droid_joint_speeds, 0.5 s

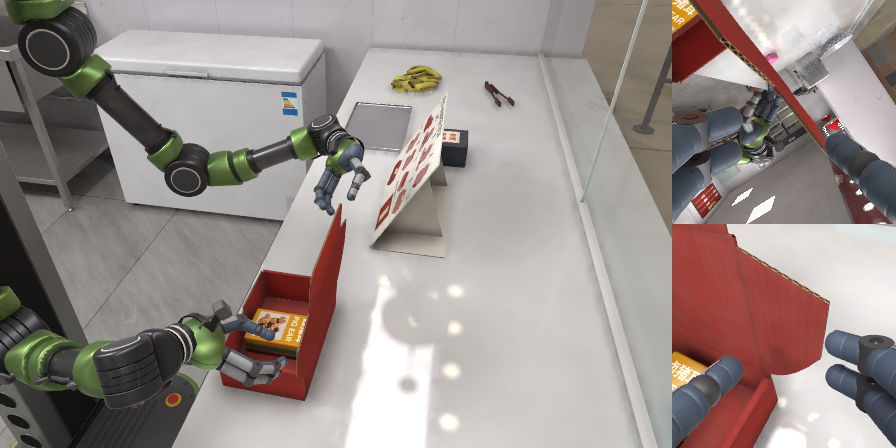R joints 16 15 104 70 -101 46, 646 -187 991, 74 44 -50, 51 -86 0, 50, tips 0 -34 145, 12 33 147, -12 33 147. L joints 16 28 82 92 -68 154, 684 148 1067, 10 -94 -32, 77 -13 62, 50, tips 0 34 145, 12 -33 146, -12 -33 146. Torso joints 586. Base. Camera 887 -710 1661, -19 78 -60, 97 23 -1

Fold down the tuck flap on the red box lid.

[0.00, 0.00, 0.00, 0.00, 0.00, 0.00, 0.60, 0.000, 0.000, 0.000, 0.000, 0.000, 0.000, 0.000, 0.000, 0.000, -0.13, -0.09, 0.02, 0.25, 0.12, -0.50, 0.60, 0.000, 0.000, 0.000, 0.000, 0.000, 0.000, 0.000, 0.000, 0.000, 0.000, 0.000, 0.000, 0.000]
